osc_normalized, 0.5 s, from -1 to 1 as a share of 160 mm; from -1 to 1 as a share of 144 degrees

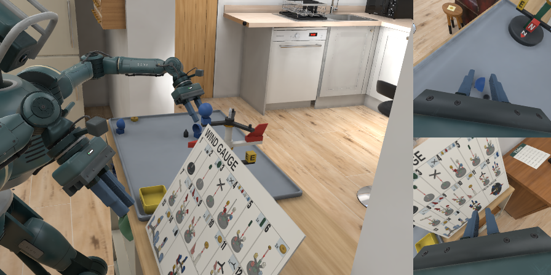R 403 -341 1046, 66 -12 -74, -17 -98 0, 16. L 517 417 916, 50 -46 -74, -68 -74 0, 35. Base. Camera 540 -933 1450, 0 91 -41, 100 2 4

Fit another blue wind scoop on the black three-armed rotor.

[0.000, 0.000, 0.000, 0.000, 0.000, 0.000, 0.71, -0.005, 0.005, -0.228, 0.003, 0.000, -0.007, 0.37, 0.000, 0.000, 0.000]
